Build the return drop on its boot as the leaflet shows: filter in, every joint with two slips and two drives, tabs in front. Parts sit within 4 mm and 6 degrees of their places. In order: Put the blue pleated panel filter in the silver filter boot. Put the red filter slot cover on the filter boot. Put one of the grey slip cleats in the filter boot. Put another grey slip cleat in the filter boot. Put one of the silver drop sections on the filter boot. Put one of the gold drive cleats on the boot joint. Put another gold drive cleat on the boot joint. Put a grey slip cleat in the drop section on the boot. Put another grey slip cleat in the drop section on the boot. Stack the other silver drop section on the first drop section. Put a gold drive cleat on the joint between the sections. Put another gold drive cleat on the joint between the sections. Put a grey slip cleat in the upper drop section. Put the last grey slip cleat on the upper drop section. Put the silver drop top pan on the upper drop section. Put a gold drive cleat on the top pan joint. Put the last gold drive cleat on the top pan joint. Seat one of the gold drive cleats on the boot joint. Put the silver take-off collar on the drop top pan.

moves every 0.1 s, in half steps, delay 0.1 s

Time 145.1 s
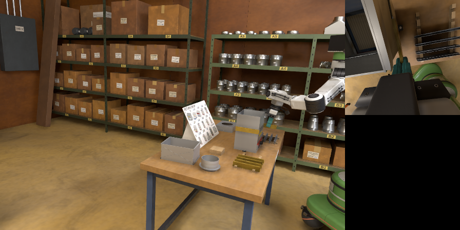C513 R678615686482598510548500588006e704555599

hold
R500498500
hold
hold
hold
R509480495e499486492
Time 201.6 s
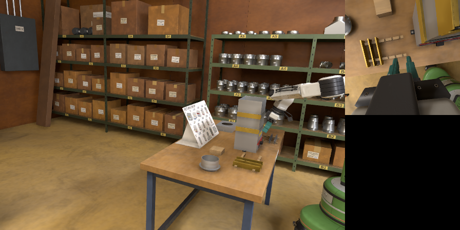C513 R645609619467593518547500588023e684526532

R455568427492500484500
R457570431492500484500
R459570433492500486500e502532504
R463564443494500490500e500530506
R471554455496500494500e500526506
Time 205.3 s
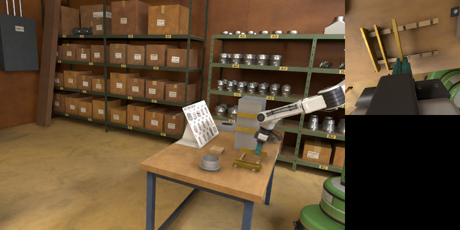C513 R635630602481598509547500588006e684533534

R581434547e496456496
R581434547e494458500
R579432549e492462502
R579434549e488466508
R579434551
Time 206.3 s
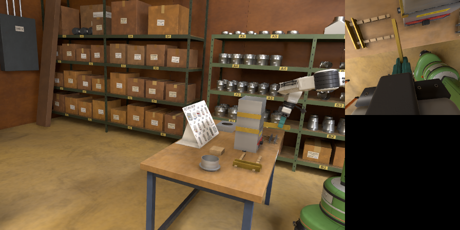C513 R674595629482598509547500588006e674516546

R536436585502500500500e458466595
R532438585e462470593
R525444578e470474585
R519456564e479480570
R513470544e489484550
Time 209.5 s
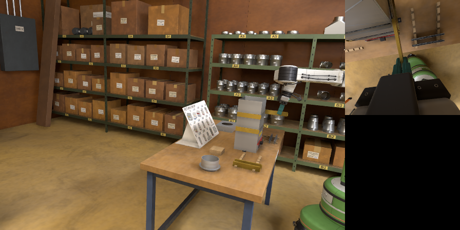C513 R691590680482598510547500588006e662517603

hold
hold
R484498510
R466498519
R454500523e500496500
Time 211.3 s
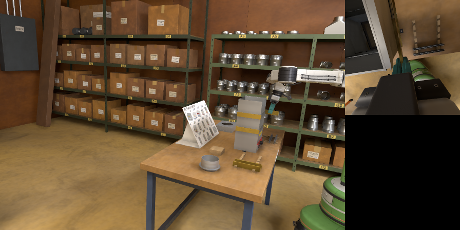C513 R678590687482598510547500588014e662517604

hold
hold
hold
R510480496
R522462490
R538462479e500472490
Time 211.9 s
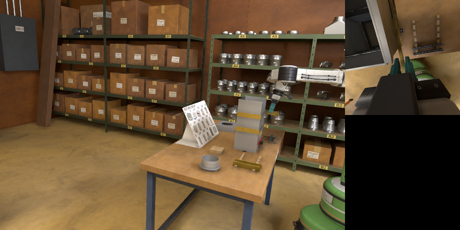C513 R680586686482598510547500588016e662515603

R551476469500500500484e502476494
R561488463e502484496
R563494463
R551502471
R536514479
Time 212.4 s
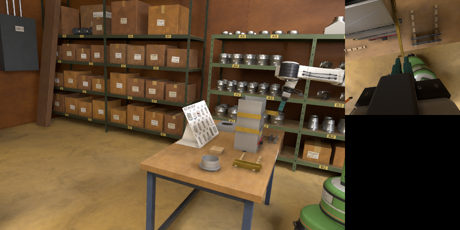C513 R694583677481598510547500588001e662512602

R518532490
R502544500500500502500
R476534514504500508500e500508508
R450514527508500514500
R435500533510500520500
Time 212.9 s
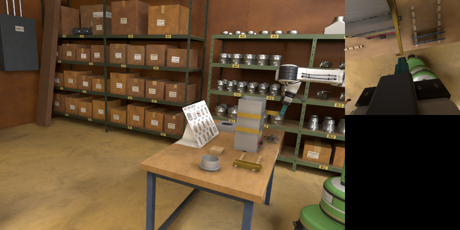C513 R693590678478597512547500588000e662515603

R431500535510500522500
R435498535510500520500
R443500531508500518500e500492504
R456500523506500512500e502490508
R472498514e500498500
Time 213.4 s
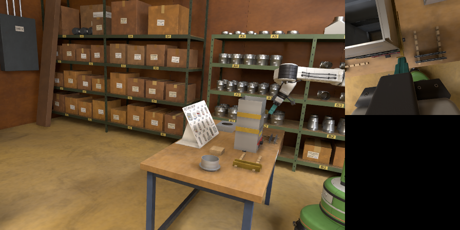C513 R676590687462590520547500588000e662513605

R484498506e500502498
hold
hold
hold
hold
R524500490
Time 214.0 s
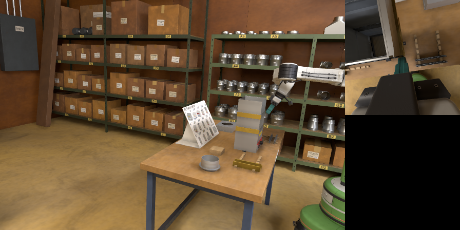C513 R674590688461590521547500588000e662514604

R546500477500500500522
R560502473496506498500e500494504
R560506475492512498500
R556510483488522496500
R550516489484528494500
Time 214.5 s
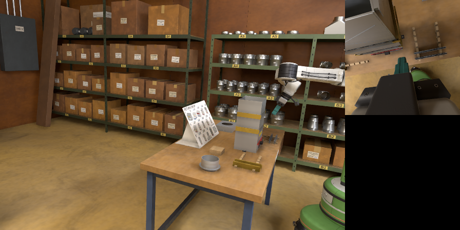C513 R686591682463591520552503585007e662513606

R542520497480532494500
R534522505480534494500
R526522510480534492500e507500532
R522522510480532492500
R516520514482532494500
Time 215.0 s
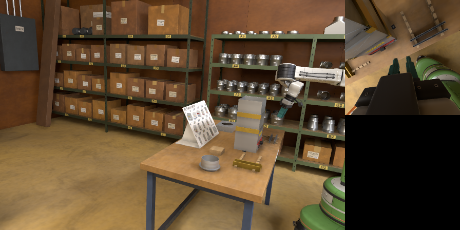C513 R696597683473596513575512565022e664514614

R512518514482534494500
R508514514482534492500
R506512512480534492500
R502514514480534494500
R500514516482532494500e507506532
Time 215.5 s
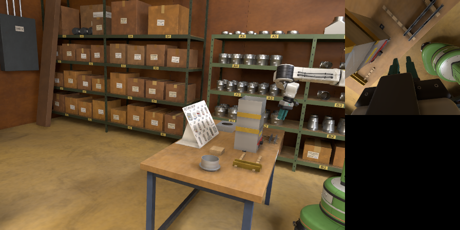C513 R698601686481598503592516536022e665517621

R496518518482532494500e511508532
R494522520482534494500e513512538
R494528524482534494500
R495534528482534494500
R495546534480532494500
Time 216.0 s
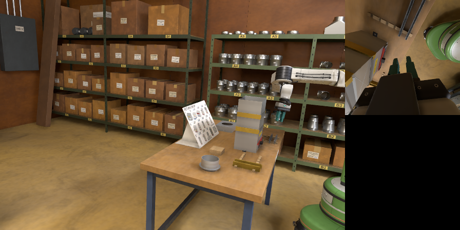C513 R697607692486599491599515504022e669521630

R495554540480532494500
R495562544482534494500
R497564544482534494500e543544563
R497562544482534494500e549540565
R497558540484532496500
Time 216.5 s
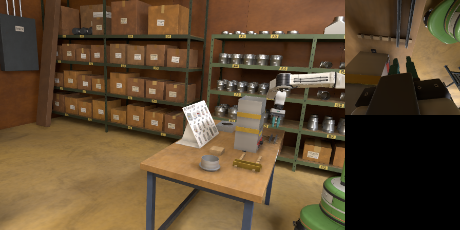C513 R696622702486596477596507472022e680533647

R497550530486528496500
R498538522488522496500
R498530518494514498500
R500524514
R500514506
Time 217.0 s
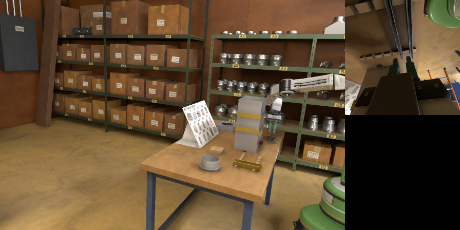C513 R695633709484594470588500453022e689541655

R500504502
hold
hold
hold
R498516502
R496534502
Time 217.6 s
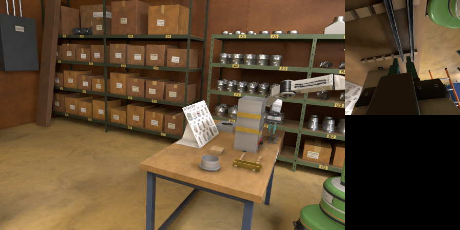C513 R695636710484594470588500453022e690542656

R498546502
R498546500
R500540500e518520510
R500528500
R500514502
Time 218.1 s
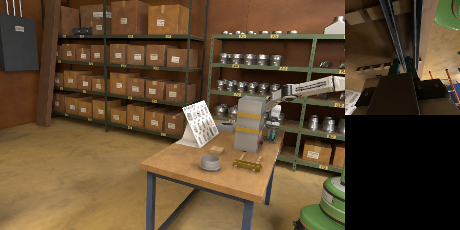C513 R695646710484594470588500453022e694549658

hold
R500500500
R500500500500500500478
hold
hold
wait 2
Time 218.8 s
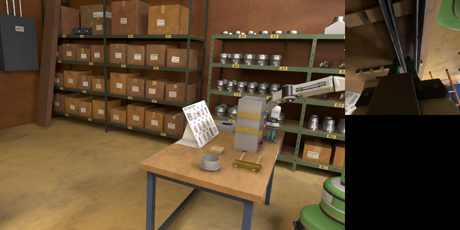C513 R695647710484594470588500453017e695549658

hold
hold
hold
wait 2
R500476500
R500450498
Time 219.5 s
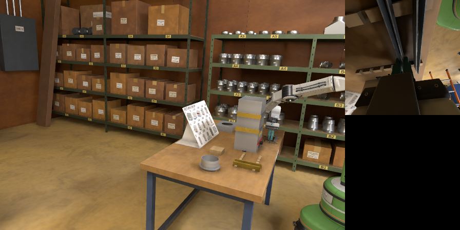C513 R695646710484594470588500453009e694548657

R498428496
R498416492
R496404482498500500500e460434479
R491396472e455426469
R487394464e455424463
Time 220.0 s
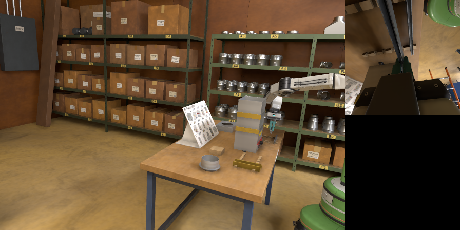C513 R694626708483594470588501453009e686537654

R487396460e459428459
R487396458e463434457
R485396458e467434451
R483398456e471434451
R481396458e475428446
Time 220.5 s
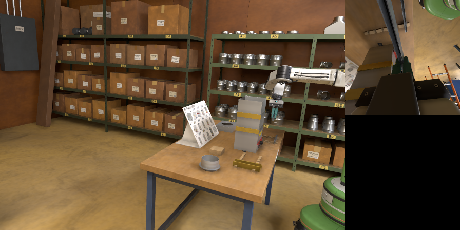C513 R690596696484594470588500453009e674514639

R479400456e481434450
R477398456e483434444
R475400458e487438444
R469400461e491438442
R459404463e495442446
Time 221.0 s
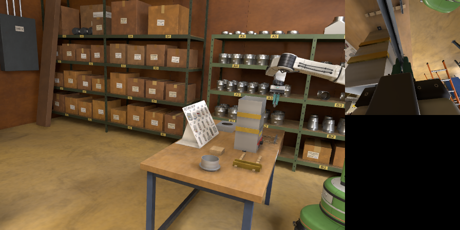C513 R683569685484594470588500453009e670497625

R445412465e497450446
R427428471e499462454
R410446480e499474464
R398468486e498490474
R392486490e496502484
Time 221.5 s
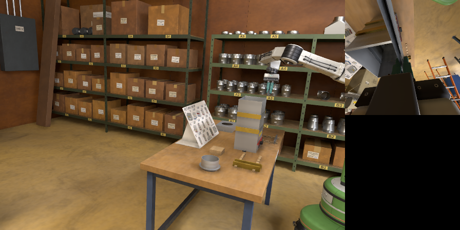C513 R663552678484594470588499453009e669489614

R390498492e494512494
R390504494e496514504
R390510496
R394512496
R406514498
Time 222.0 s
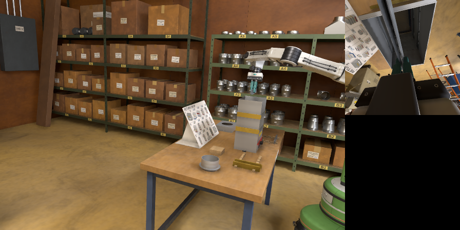C513 R634553676485594469588499453009e668494616

R424516497
R448514499
R468510501
R484506502
R494504502
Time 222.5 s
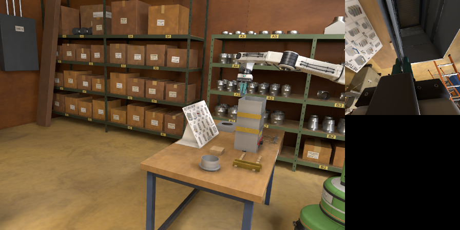C513 R621556676484594469588500453009e668498620

hold
hold
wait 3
R500518500
R500534500502500502500
R498538500e496510498
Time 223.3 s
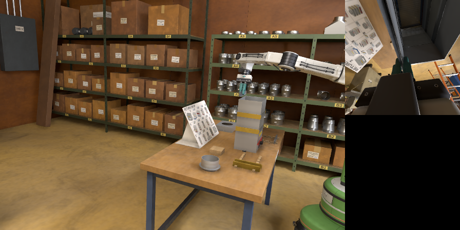C513 R621559676484594470588500453009e667500620

R500528500e498506500
R500516500
R500506500
hold
hold
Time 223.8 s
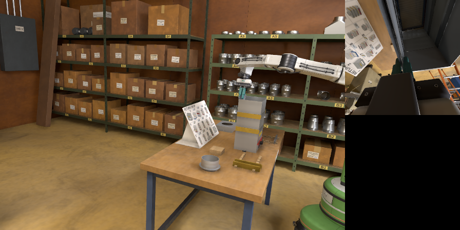C513 R621564676483594471588501453009e667501620

R502500500498500500513
hold
hold
R500502500500500500500
hold
hold
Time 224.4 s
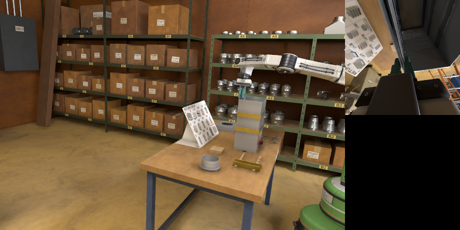C513 R621565676483594470588501453018e667502620

hold
hold
R500478500
R502458500
R508454506
R518464512
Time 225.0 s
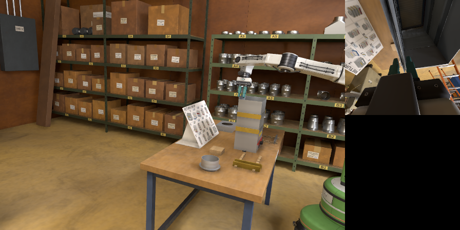C513 R621559676483594470588501453022e668499620

R541472529
R561476547
R577478561e519480536
R585480562
R589486564
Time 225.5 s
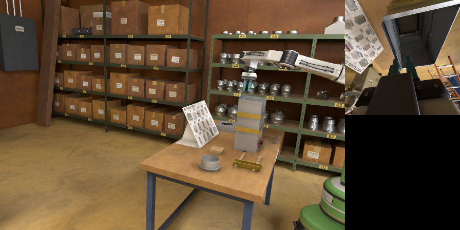C513 R635552687483594470588501453022e671494627

R591496564
R591508562e523504550
R589522556e523506550
R585546546
R577568535
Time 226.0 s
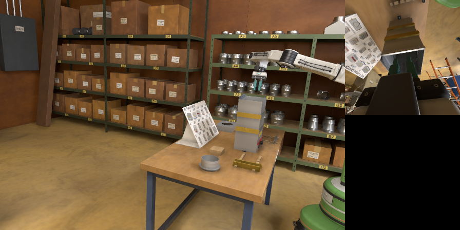C513 R659554703483594470588501453022e677496639

R564584523500500498500
R556592513e502544520
R550598505
R548600501
R548600499
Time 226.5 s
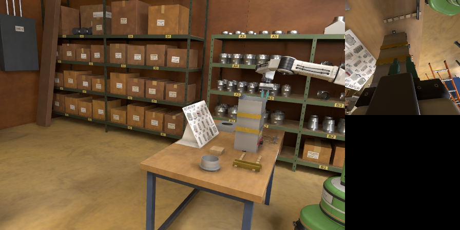C513 R675578707484594470588500453022e677509644

R548600499e506554518
R548600499500500500500e508550518
R550598497e512556518
R550598497e514558516
R550598499e520558522
